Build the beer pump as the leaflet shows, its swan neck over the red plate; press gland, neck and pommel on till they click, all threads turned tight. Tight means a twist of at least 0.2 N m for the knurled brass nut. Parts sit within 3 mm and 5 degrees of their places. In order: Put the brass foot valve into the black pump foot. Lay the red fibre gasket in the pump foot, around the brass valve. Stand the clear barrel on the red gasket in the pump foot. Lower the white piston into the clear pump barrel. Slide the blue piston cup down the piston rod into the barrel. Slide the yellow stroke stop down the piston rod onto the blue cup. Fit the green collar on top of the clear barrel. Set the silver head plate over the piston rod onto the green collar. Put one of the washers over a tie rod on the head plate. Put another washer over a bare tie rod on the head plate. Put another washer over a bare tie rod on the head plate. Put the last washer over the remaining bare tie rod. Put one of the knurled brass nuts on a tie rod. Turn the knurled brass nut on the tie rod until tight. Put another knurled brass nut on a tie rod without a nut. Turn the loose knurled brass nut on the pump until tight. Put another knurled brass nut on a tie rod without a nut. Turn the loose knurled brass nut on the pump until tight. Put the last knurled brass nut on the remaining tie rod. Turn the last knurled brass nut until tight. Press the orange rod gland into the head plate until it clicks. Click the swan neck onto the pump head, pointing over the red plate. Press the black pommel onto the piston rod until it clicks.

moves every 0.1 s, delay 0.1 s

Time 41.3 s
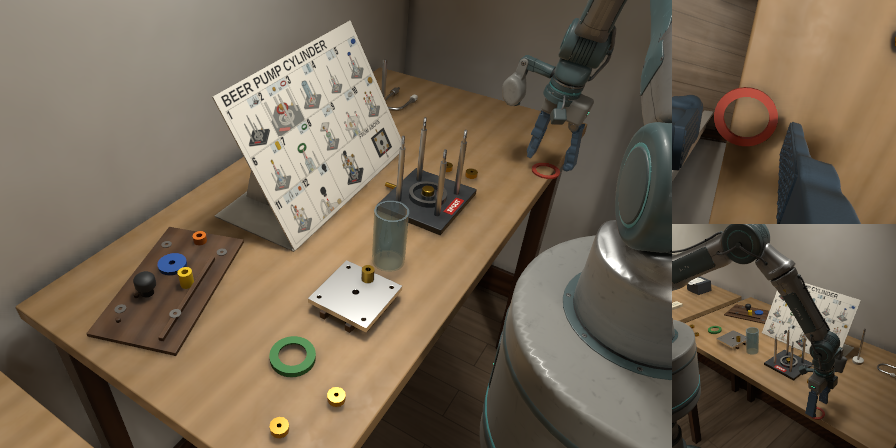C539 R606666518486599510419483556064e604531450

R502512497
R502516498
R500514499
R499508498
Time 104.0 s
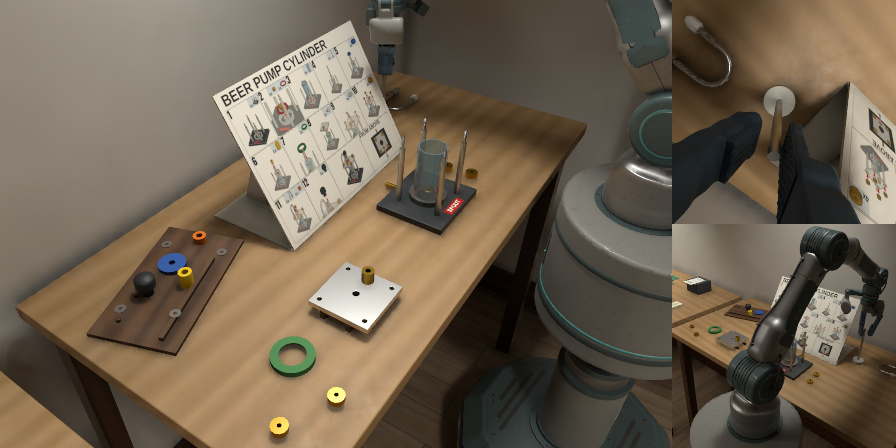C539 R528639560500600500486500401020e594535503

hold
R501498499500499500487
hold
R501499500500500500500
hold
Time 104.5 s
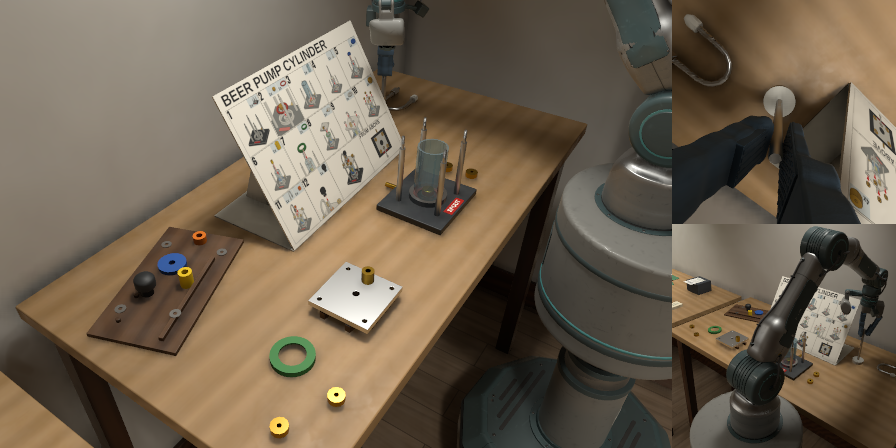C539 R528639559500600500487500401009e594535503

hold
R501499499500500500497
R501499499500500500497
R501499499500500500497
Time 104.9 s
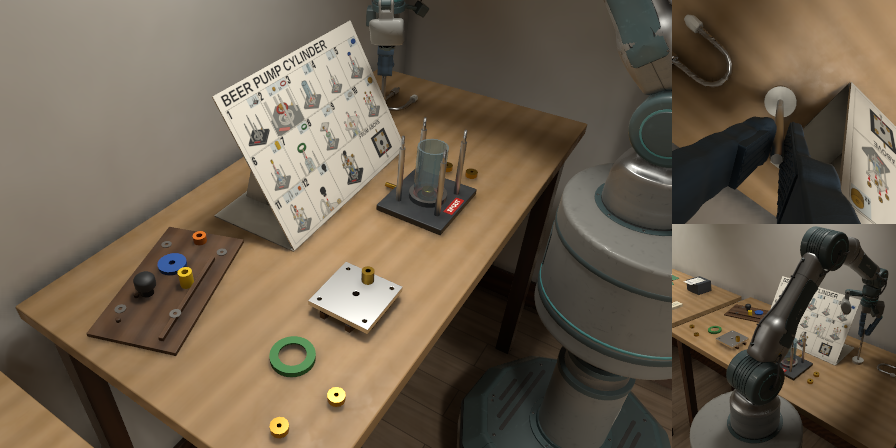C539 R528639560500600500486500401009e594535503

hold
R501497499
R502486497
R504473495500501500500
R507458491500502500500
R510449488500502500500
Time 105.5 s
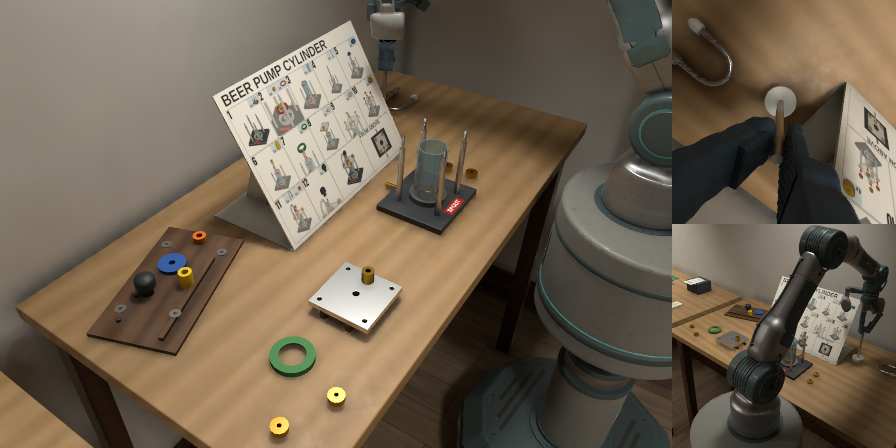C539 R529632558500600500485500401009e598532500

R511445486500502500500
R511446485500503500500
R511449483500503500500
R512454480500504500500
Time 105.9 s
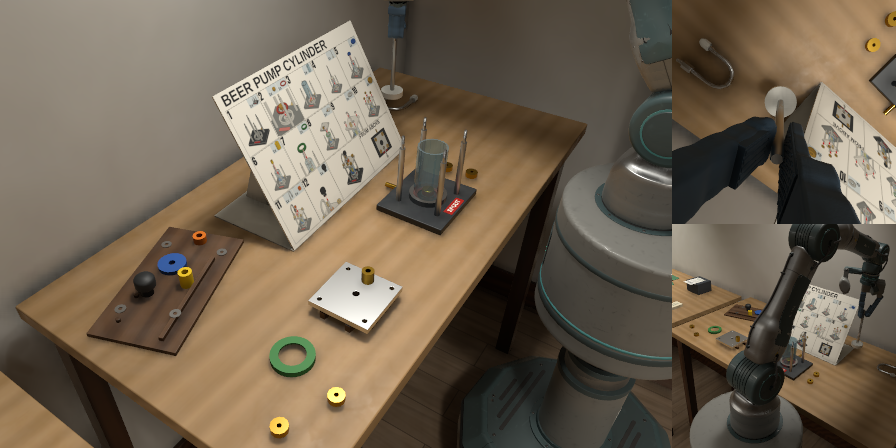C539 R533610553499600500481500402009e606525492

R517468472500505500500
R521481462500507500500
R523489453500508500500
R521492448500509499500
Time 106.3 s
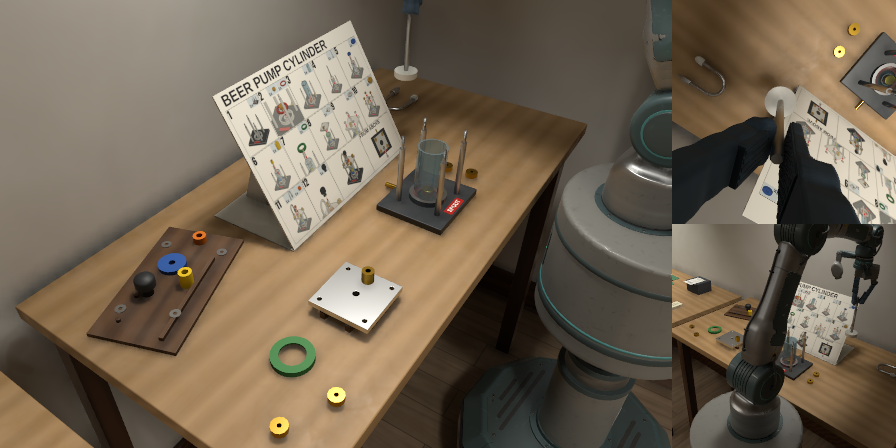C539 R541598540499600501473500404009e617518480

R518494446499510499500
R513494445499510500500
R509493444499509500500
R505493443500509500500
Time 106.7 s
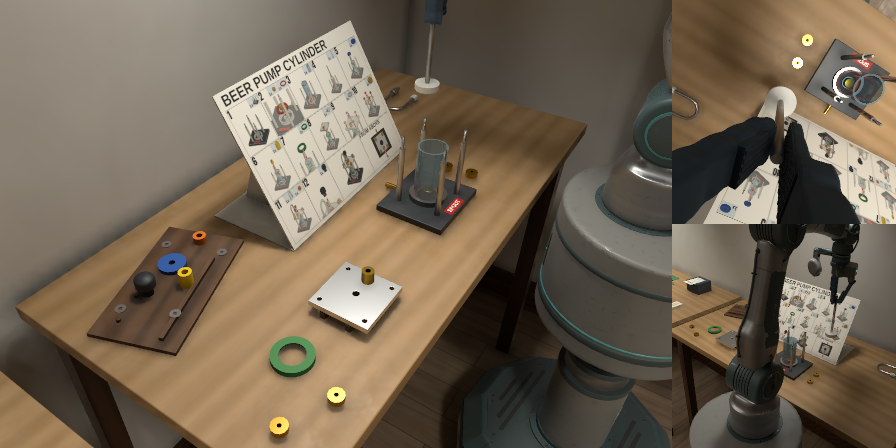C539 R547596517500600501460500408009e630515469

R501495443499509500500
R497497444499509500500
R494506451499508500500
R493516459499507500500
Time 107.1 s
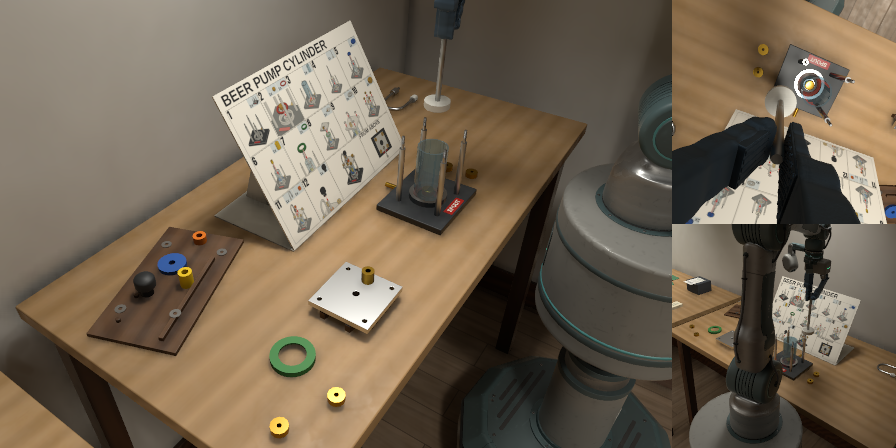C539 R547595494500600501448501414009e636514464

R495523472499504500500
R497522483499502500500
R499514492
hold
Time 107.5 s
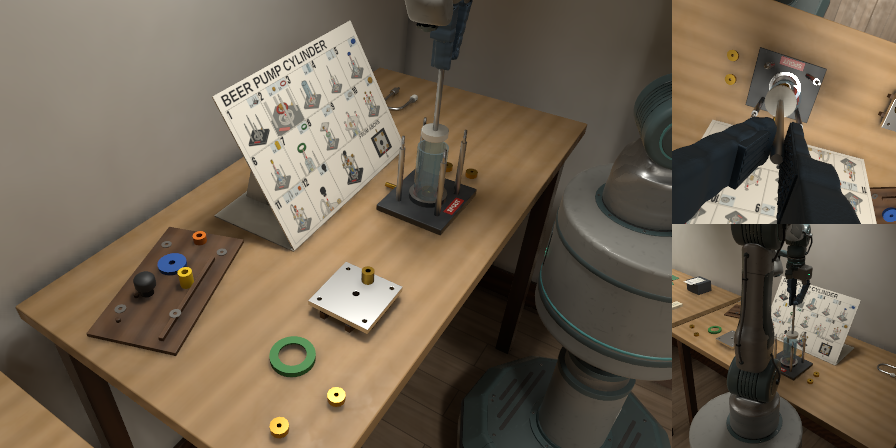C539 R545604483500600501444501417009e634514464

hold
hold
hold
hold
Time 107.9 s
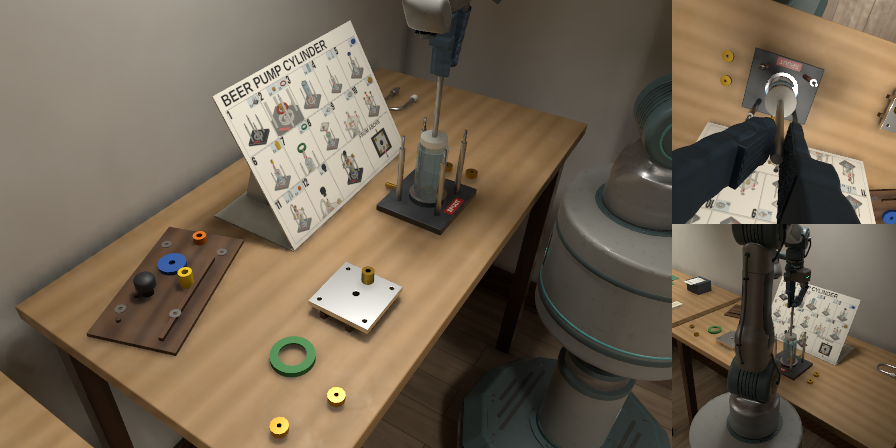C539 R545604483500600500444500417009e634514464

R501498501
hold
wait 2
R502500500
R502501500500501501500
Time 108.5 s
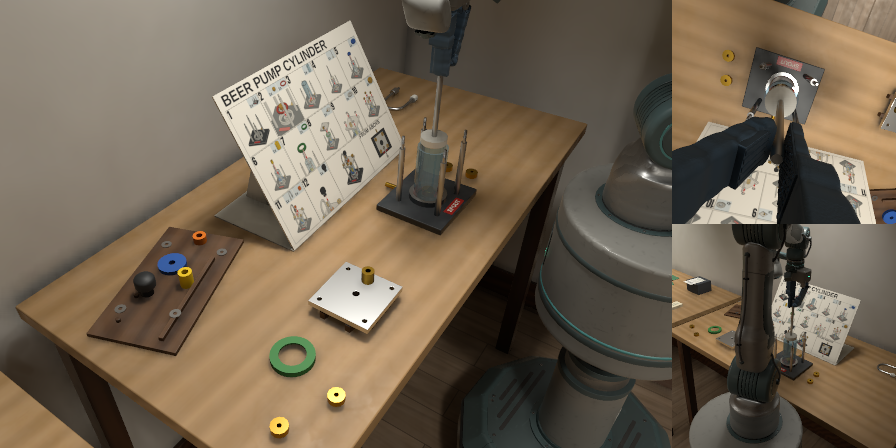C539 R545604483500600500444500417009e634514464

R502502500
R502503499
R501503499
R501503500
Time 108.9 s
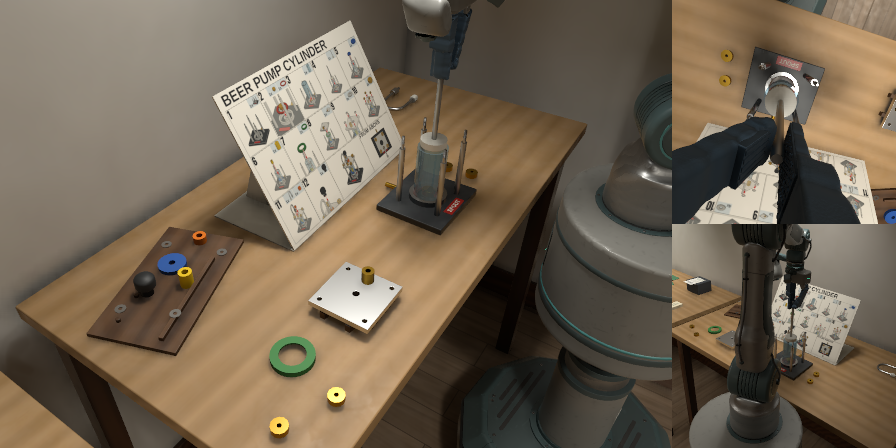C539 R545606483499600500443500418009e634514464

R501503500
R502503500
R501502500
R501502500
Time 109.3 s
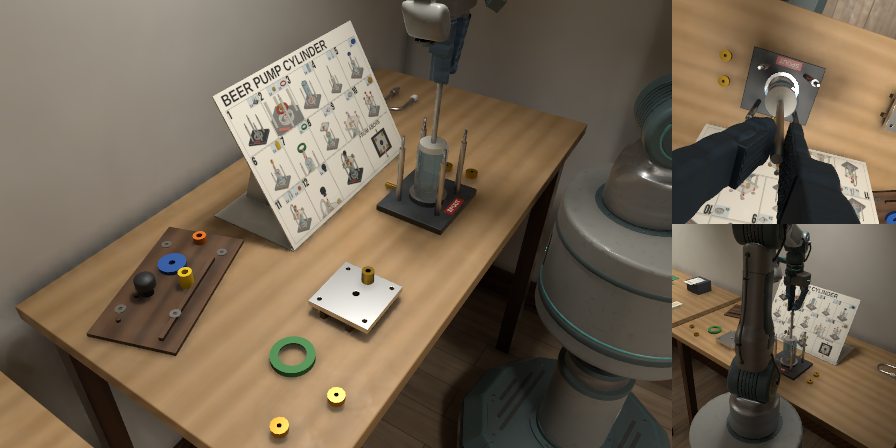C539 R545608483499600500443500418009e633514464

R501502500
hold
hold
hold
R502509500
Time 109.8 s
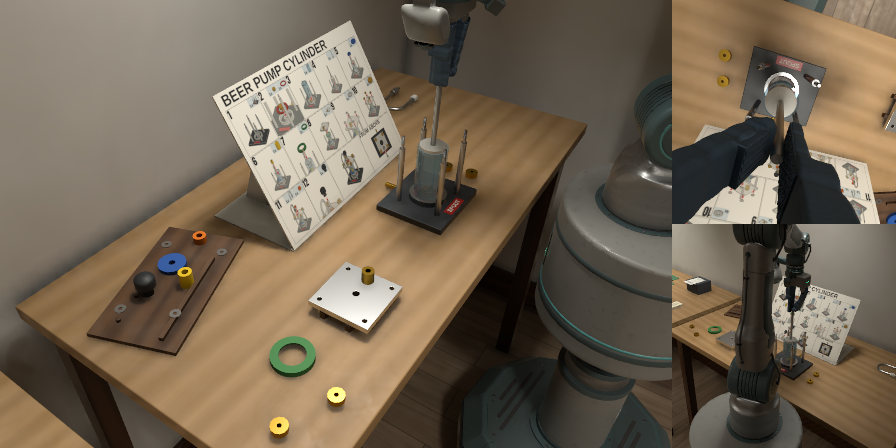C539 R545609483500600500443500418009e633514464

R502520500
R502529500
R501532500
R501532499
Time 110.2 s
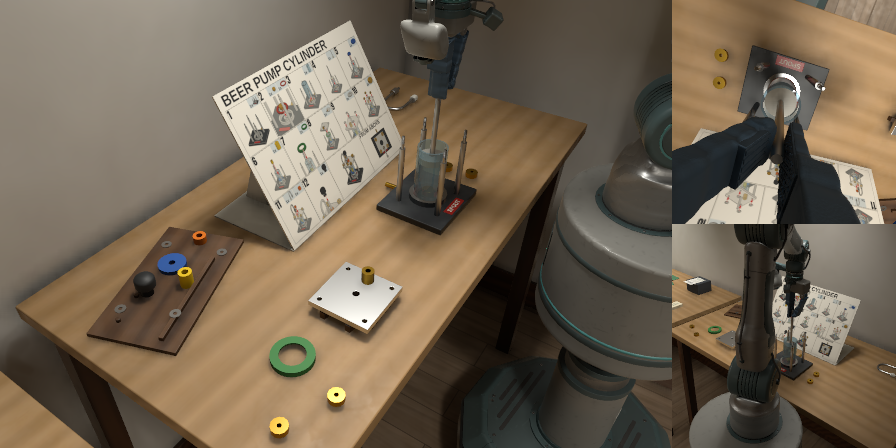C539 R545618484500600500443500418009e629515465

R501528499
R502520500
R502512500500500500511
R502505500
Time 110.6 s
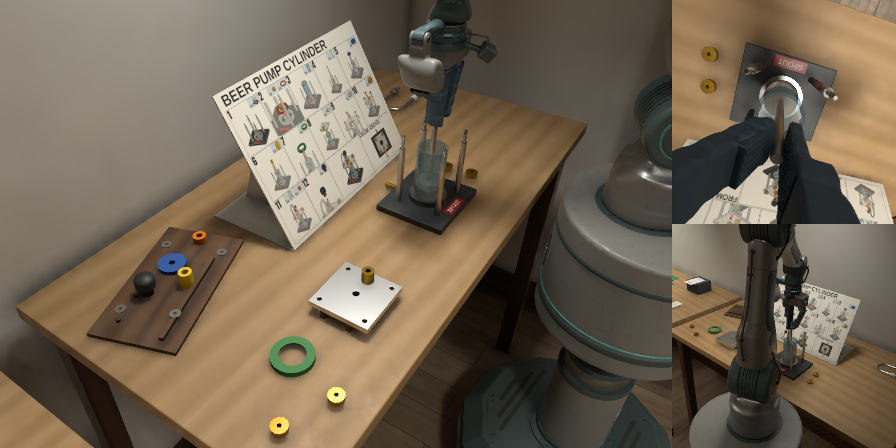C539 R545629483500600500443500418009e624515466

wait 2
R501499500
hold
R500499499
hold
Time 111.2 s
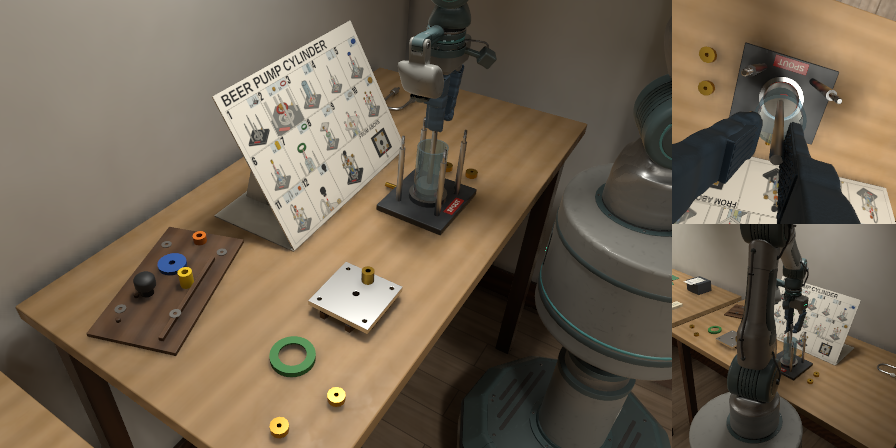C539 R545631483500600500443500418020e624515466

hold
hold
R502487500
R501475500
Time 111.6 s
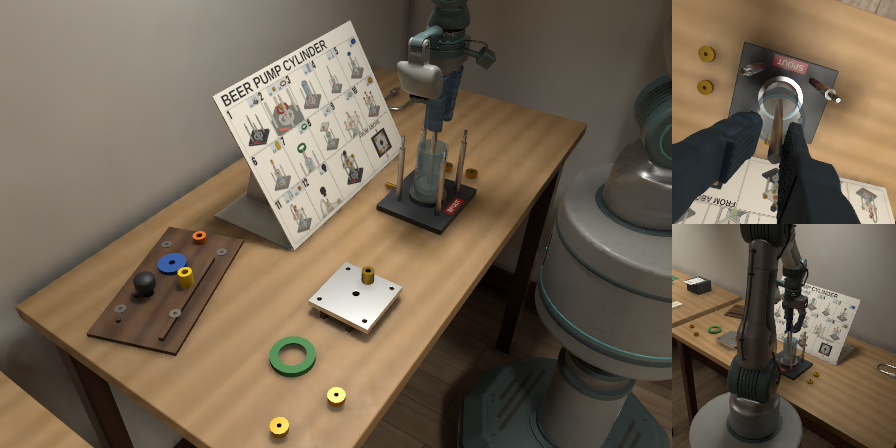C539 R545630483500600500443500418020e624515466

R498468502
R493471504
R484484508499499500500
R475499512499499501500
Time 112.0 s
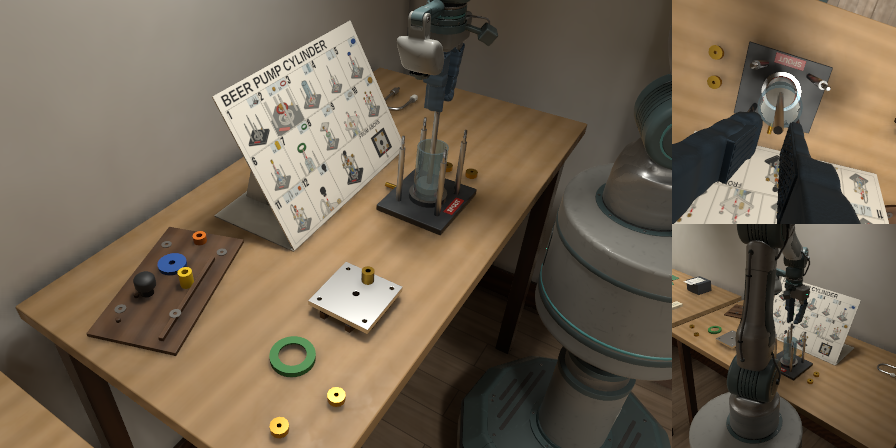C539 R543618484499600500443500418020e626515466

R469517516499499501500
R467529517499499501500
R468537516499499501500
R470539515499499502500
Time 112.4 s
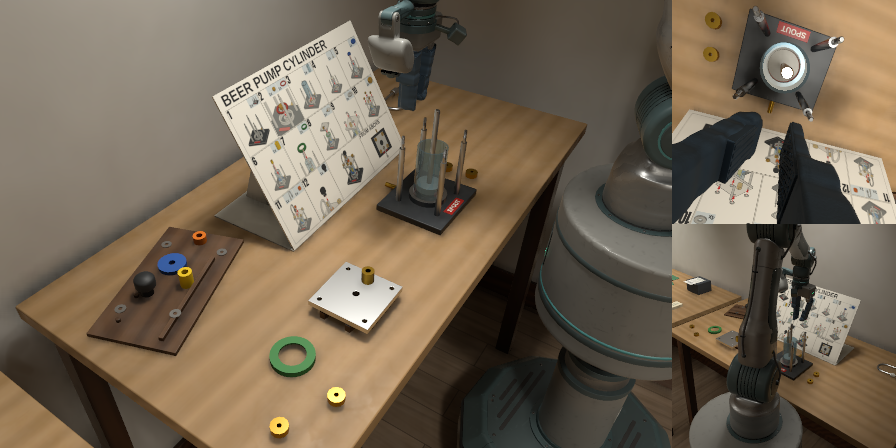C539 R529627491499600498445498417020e609519471

R471539514499499502500
R473537514
R479531511
R485522508500499502500
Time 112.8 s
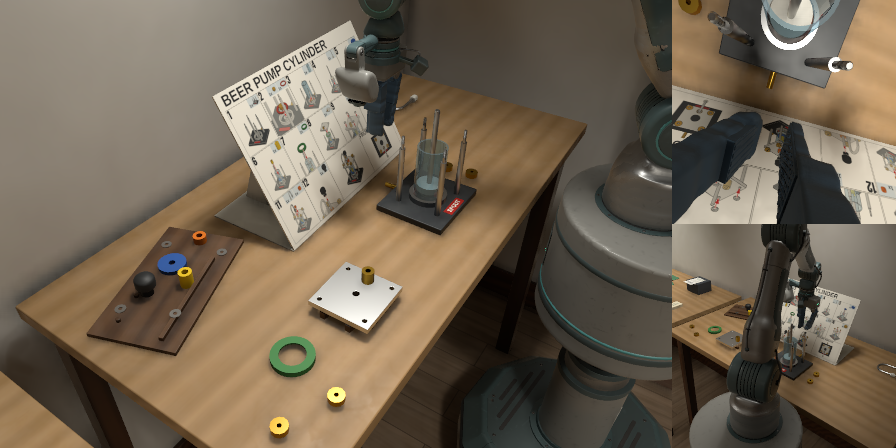C539 R517643497498600496446496416020e593527477

R493510504
R498502502500500501500
hold
R502499500
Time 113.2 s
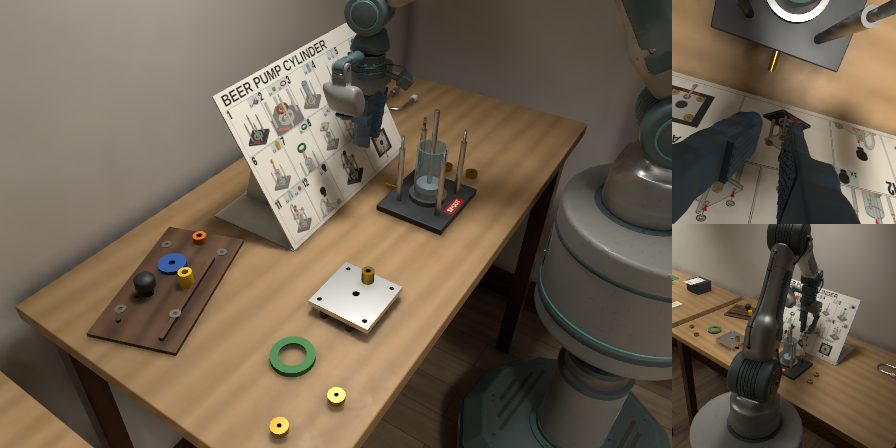C539 R514648498497600496446495416020e590529478

hold
hold
B500502500
B499509500
B498519500
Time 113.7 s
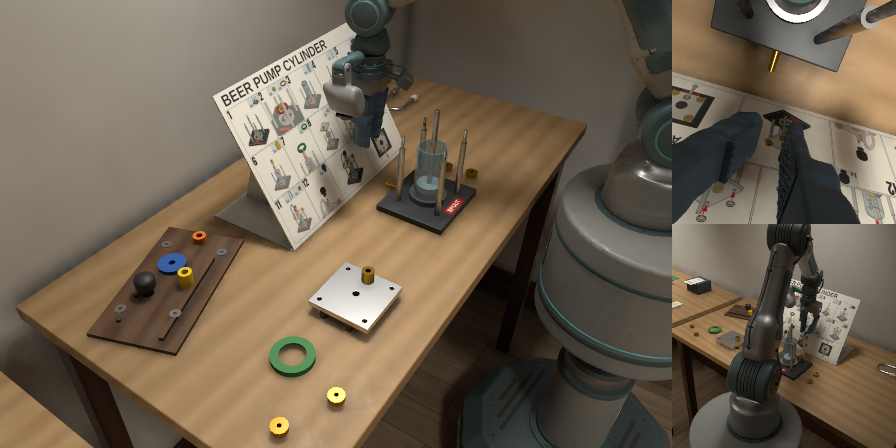C539 R513648498497600496446495416020e590529477

B496530500
B495539500
B494547500
B493554500
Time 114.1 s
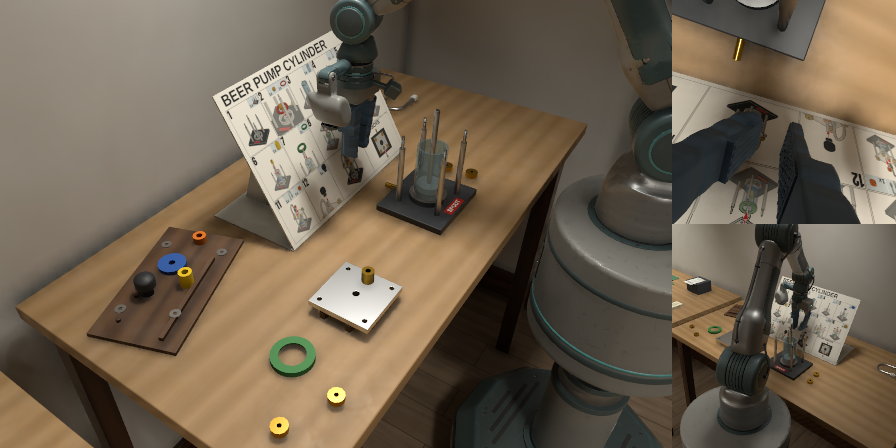C539 R505648485497600496446495416020e581529464

B492561500
B492566500
B492569500
B491570500
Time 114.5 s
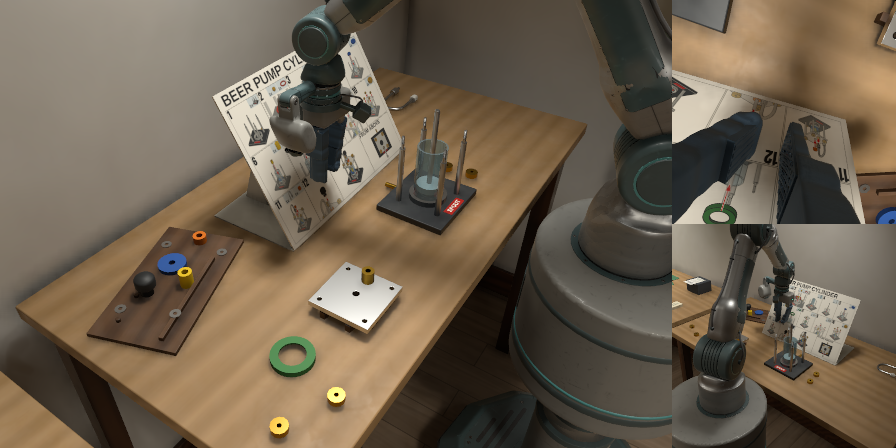C539 R489648462497600496446495416020e565529442

B491571500
B491569500
B492566500
B492562500
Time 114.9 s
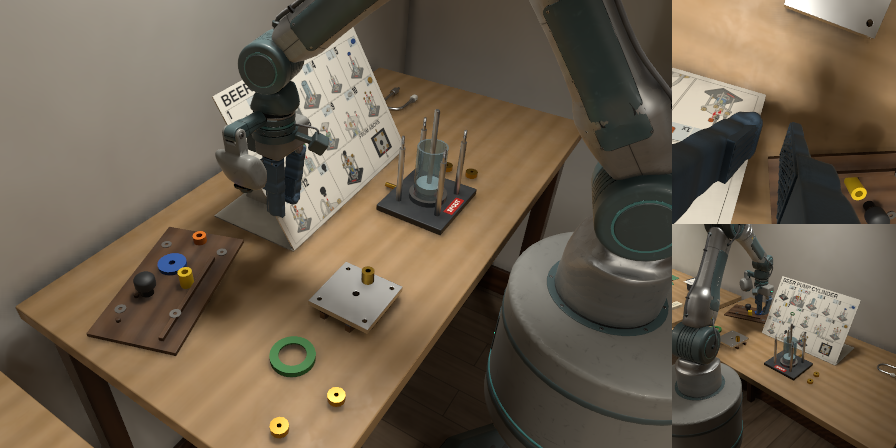C539 R474648441497600496446495416020e553529423

B493556500
B494549500
B495540500
B496531500
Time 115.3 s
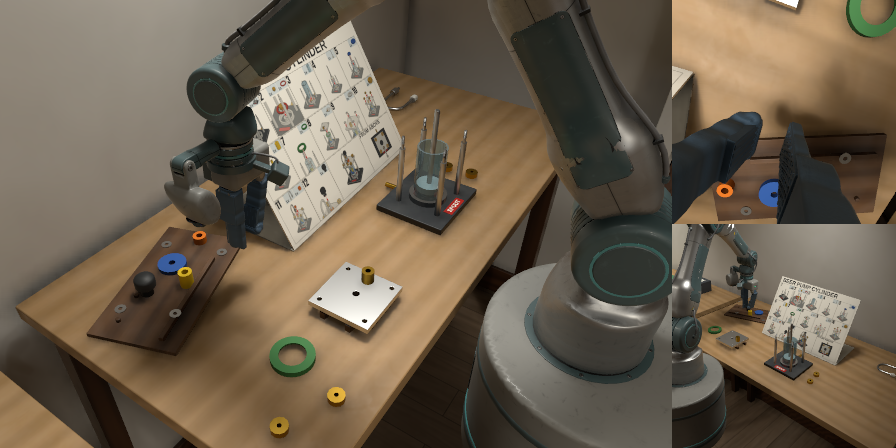C539 R460648421497600496446495416020e537529400

B497522500
B499512500
hold
hold
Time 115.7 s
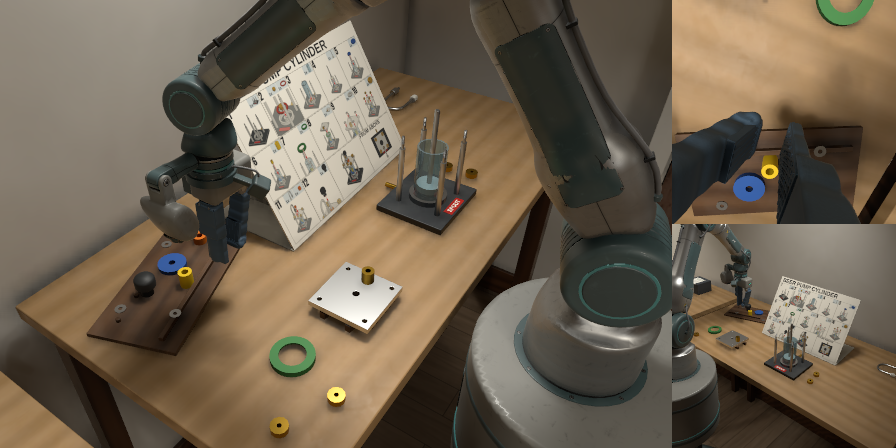C539 R457648416497600496446495416020e534529395

hold
hold
hold
hold
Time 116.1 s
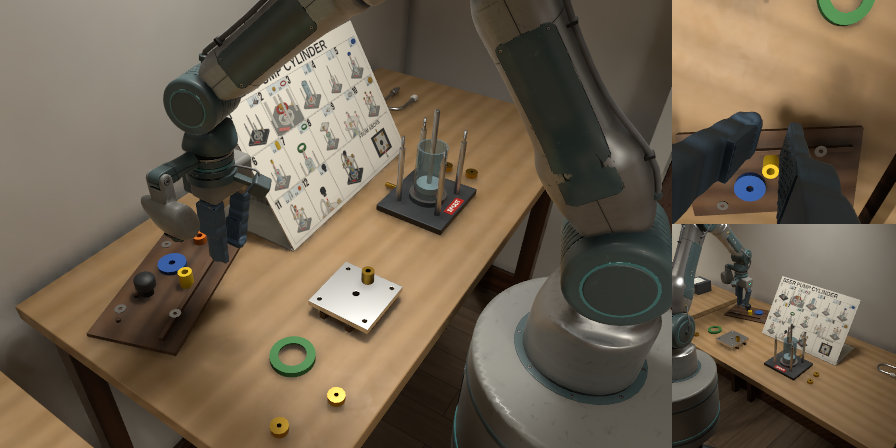C539 R457648416497600496446495416020e533529395

R500499501
R493501504
R484504509499499501515
R473509514
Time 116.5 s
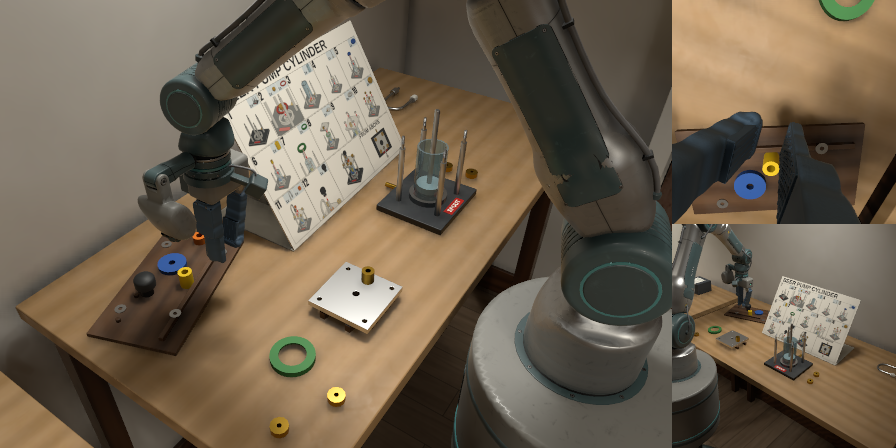C539 R454649417497600496447495416020e531531397

R466514518499499501530
R463518519499499501500
R463520519498499502505
R465522518498499502500
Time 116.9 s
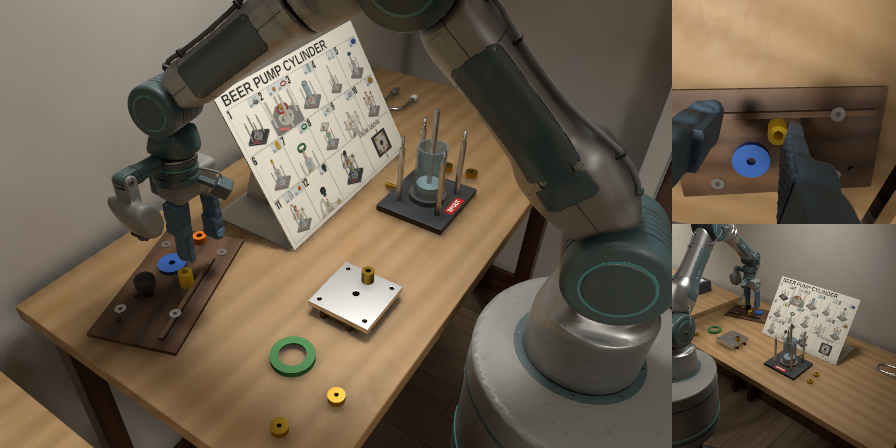C539 R438656425496600493448492415055e518542403

R469523516
R475519513500499502500
R483514509500499502500
R492506505
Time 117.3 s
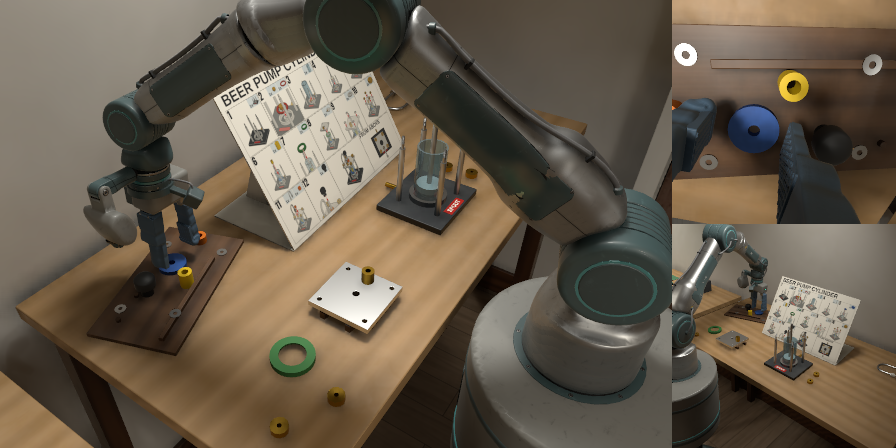C539 R427665431495600492449490414055e508554408

hold
hold
hold
R501504500
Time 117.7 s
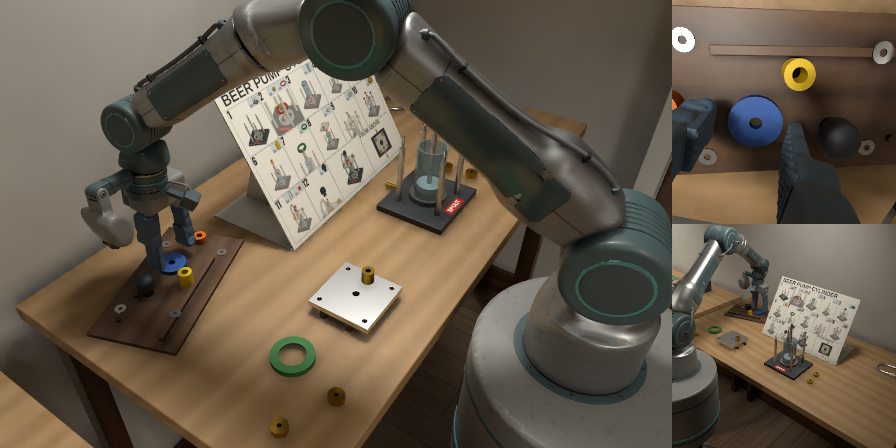C539 R426666431495600492449490414055e508555408

R502509500
R502512499
R501509500
R501505500
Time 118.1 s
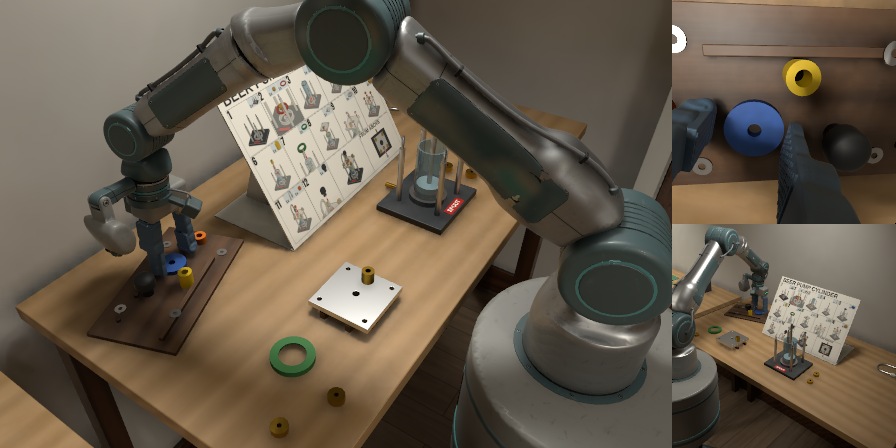C539 R426670431495600492449490414055e507557408

hold
hold
R502498500500500500486
hold
hold
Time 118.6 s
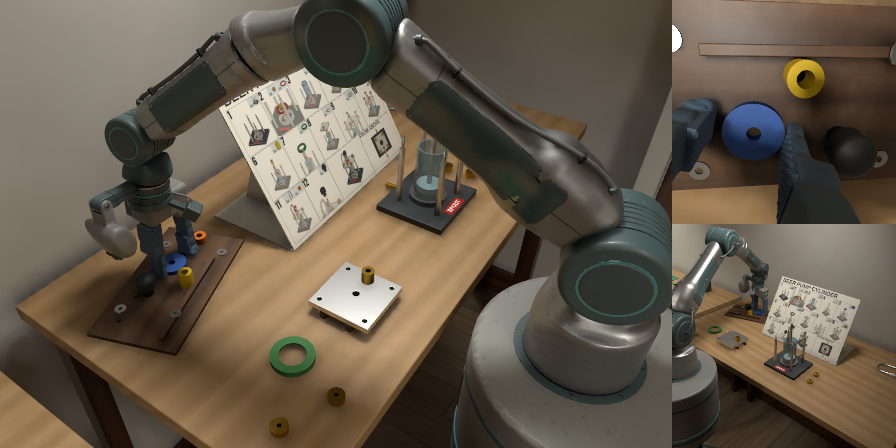C539 R426671431495600492449490414053e506557408

hold
hold
R501498500500500500496
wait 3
R506487500
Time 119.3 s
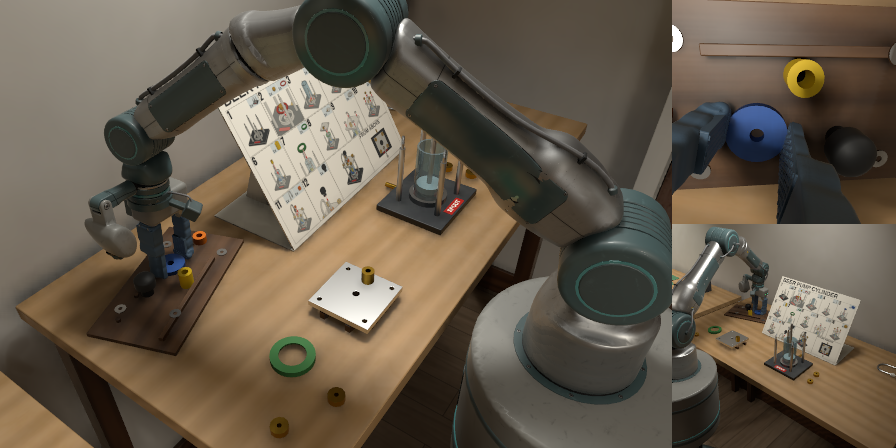C539 R426671431495600492449490414044e506557408

R512474501
R523462503
R532458505
R538455506
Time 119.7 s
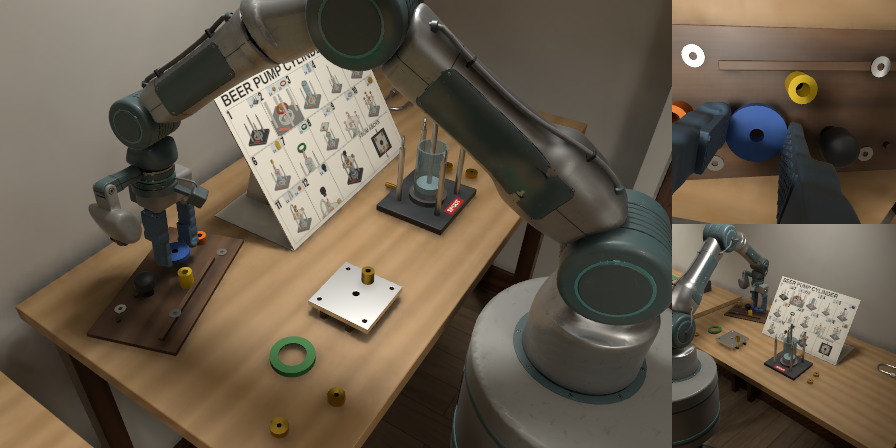C539 R433660432494600492449490414044e515546407

R540456507
R540456508500501499500
R540457509
R541460510499501499500
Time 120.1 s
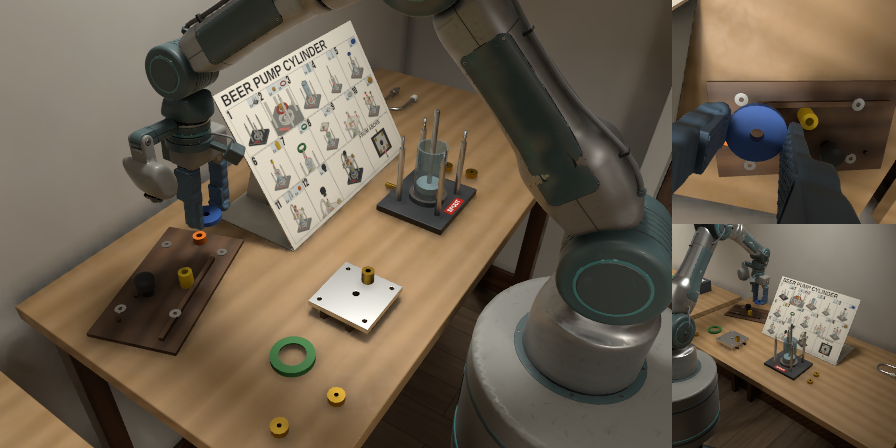C539 R448642435494600492449490415044e531532405

R545464512
R549473515500501499500
R553482517
R554488519500501499500
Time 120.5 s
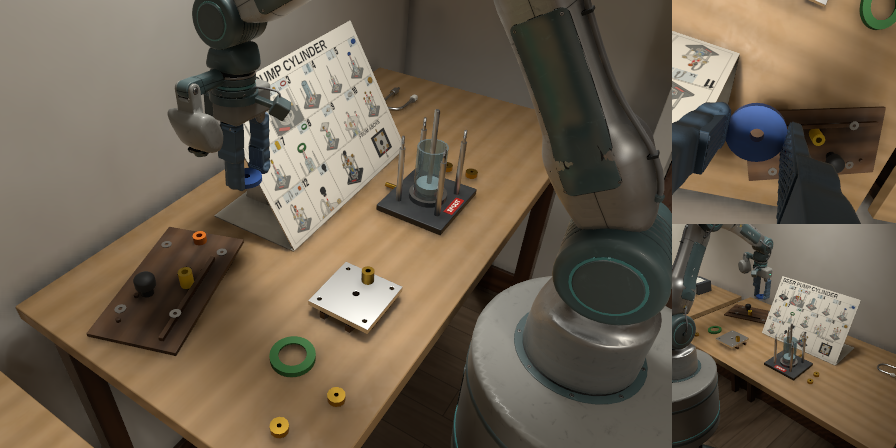C539 R467629440494599492447490416044e548523402

R554489521
R553489523500501499500
R553489525
R552489527
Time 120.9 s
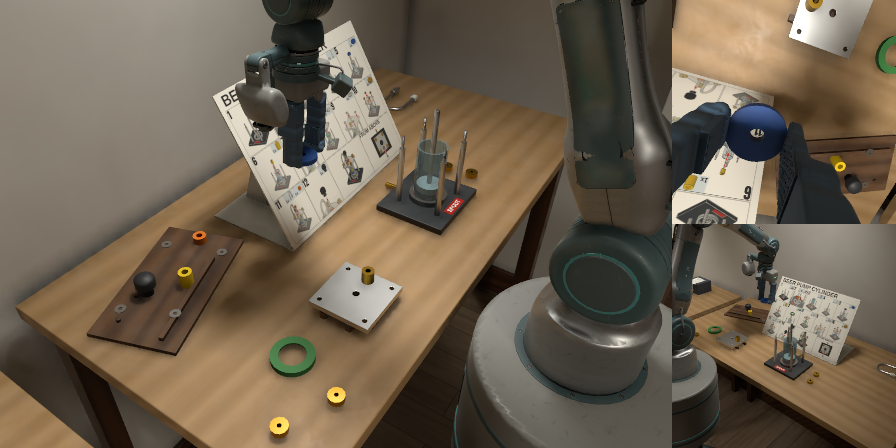C539 R489625449494599491446489416044e561519400

R551489528500501499500
R550489529
R549489531501501499500
R548489532501501499500
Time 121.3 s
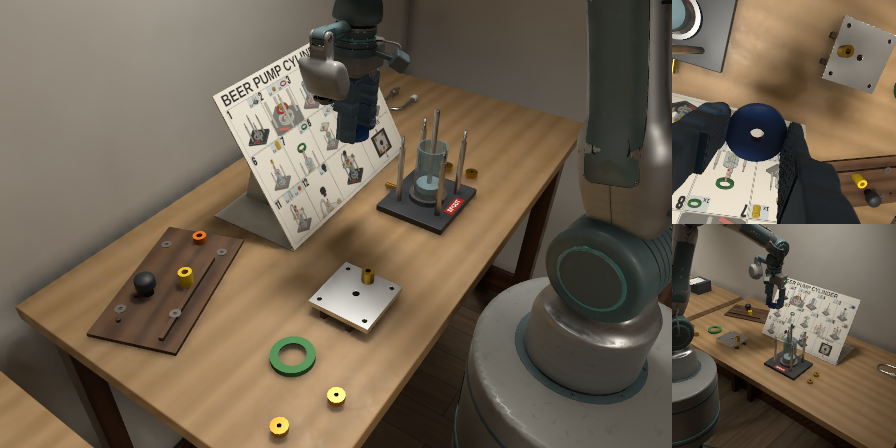C539 R508621460494599491446489417044e567517400

R547489534
R545490535500501499500
R543491534
R535496529501501499500
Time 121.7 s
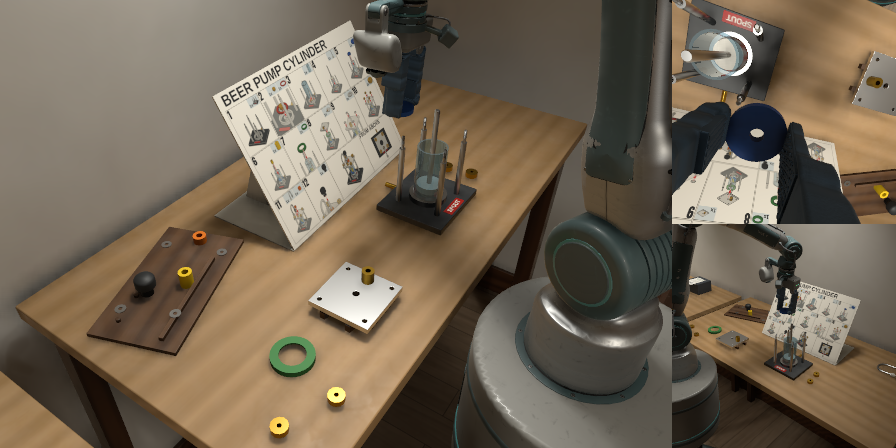C539 R529617475494599491444489418044e573517403

R525501521
R513503511
hold
hold
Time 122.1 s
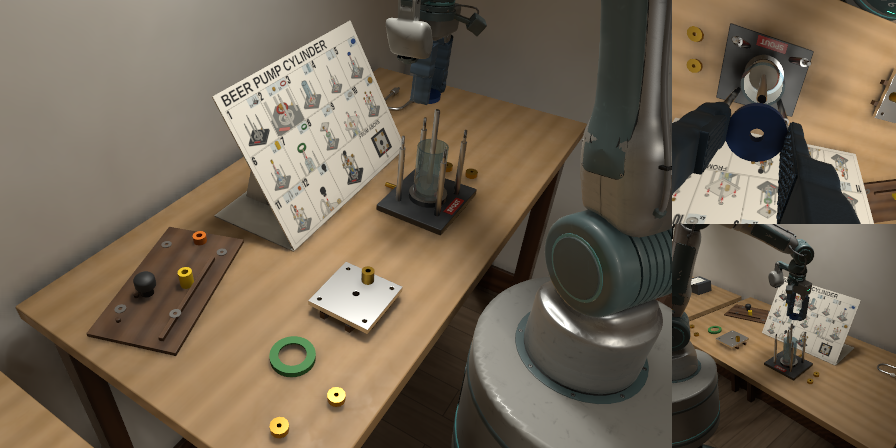C539 R538617483494599492444490418044e574518406

R500498499
R501499499
R506501495
R511504491
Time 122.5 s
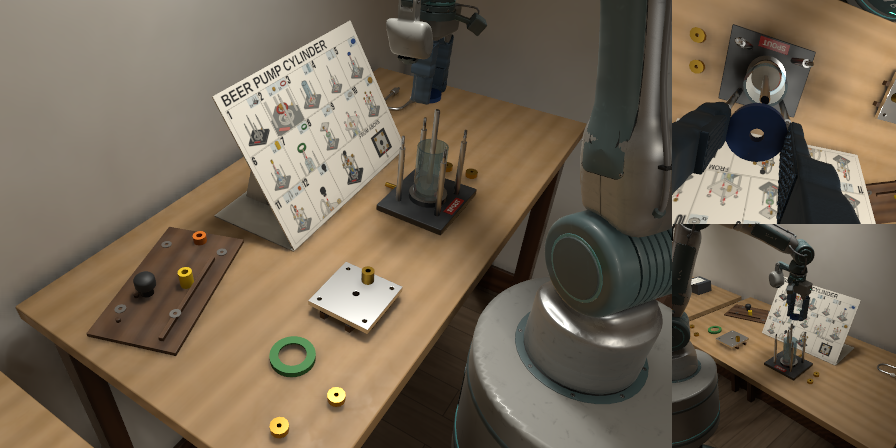C539 R538617483494600492444490418044e574518406

R512506491
R510507492500499500500
R505504496
R502501498
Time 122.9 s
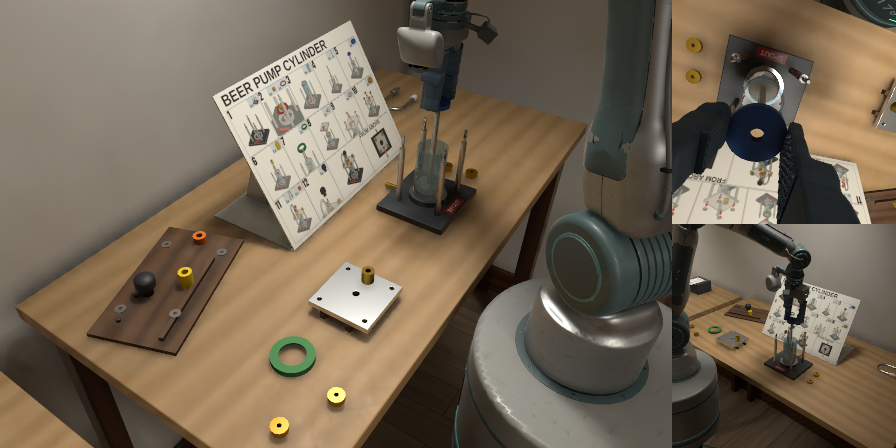C539 R543620480494600492445490417044e576517404

hold
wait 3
R500498498
R499498497
hold
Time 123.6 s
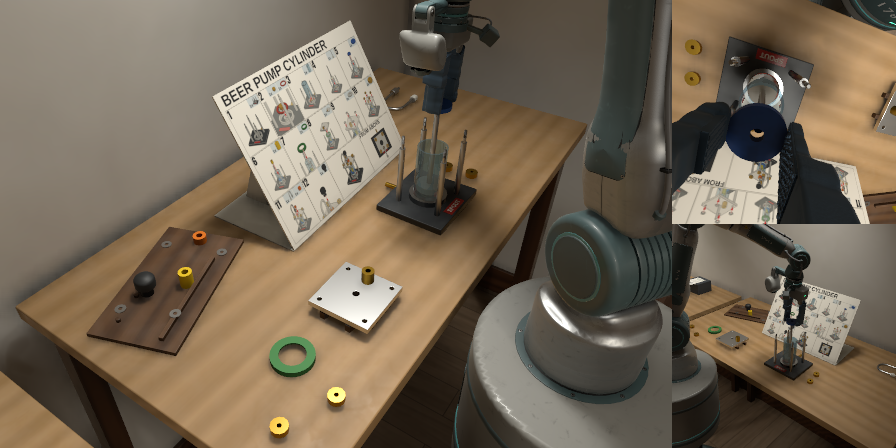C539 R542620480494600492445490417044e576517404

hold
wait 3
R501500499
R501502499
R500503499
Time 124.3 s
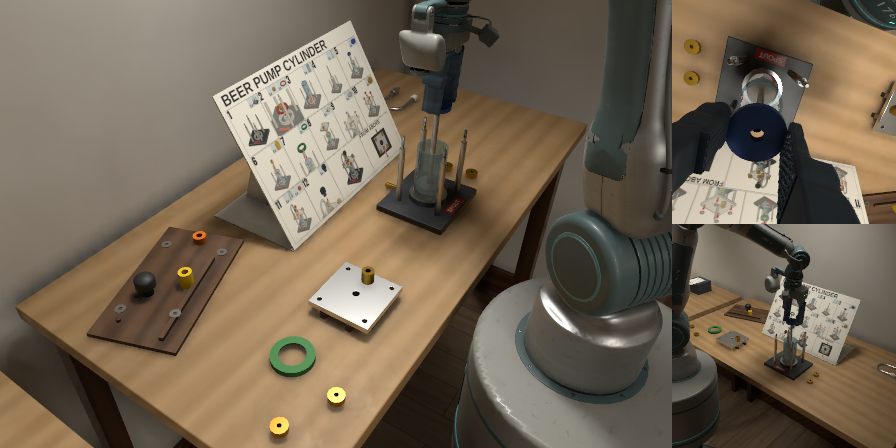C539 R542621480494600492445490417044e576517404

R500504498
R500504498
hold
hold
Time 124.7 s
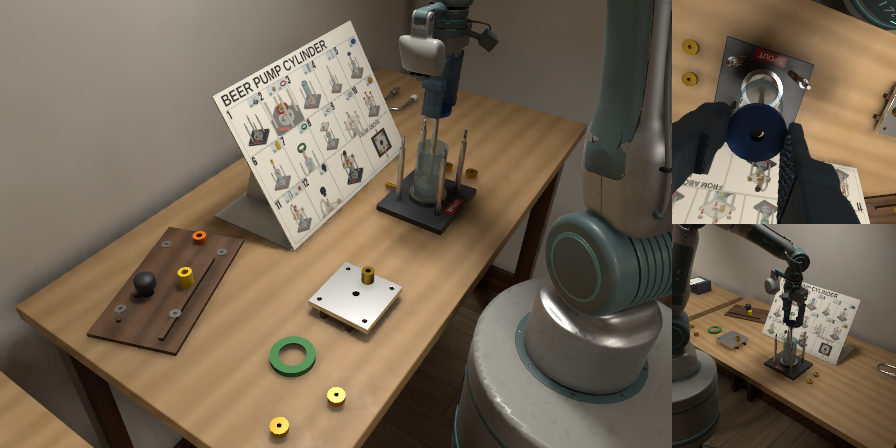C539 R542623480494600492445490417044e576517405

hold
R500507499
R500516499
R500523498
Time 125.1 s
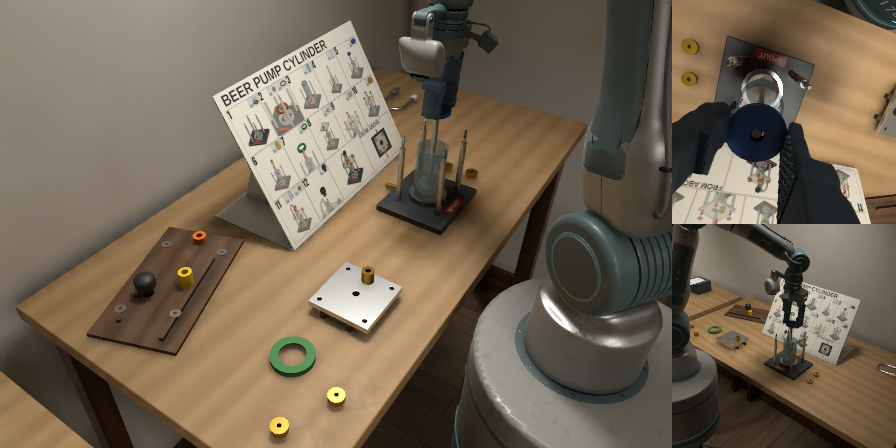C539 R542625480494600492445490417044e575518406

R500524498
R500524498
R500522499
R500517499
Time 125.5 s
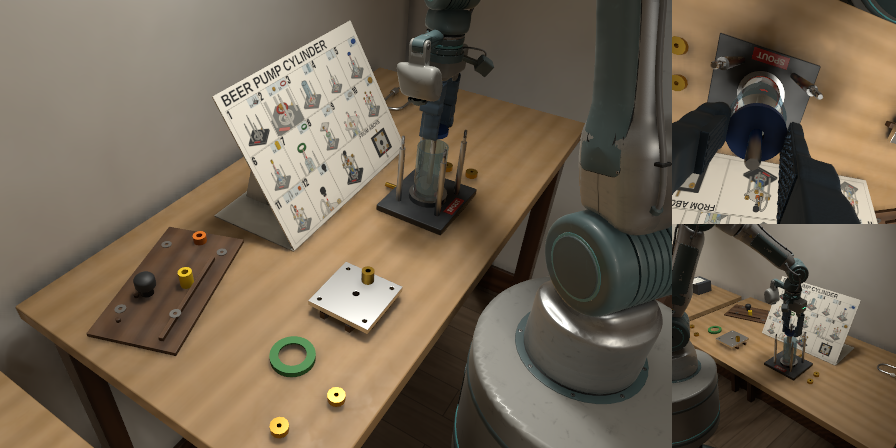C539 R542635480494599492445490417044e573519411

R500511499500500500511
hold
R500500498
hold
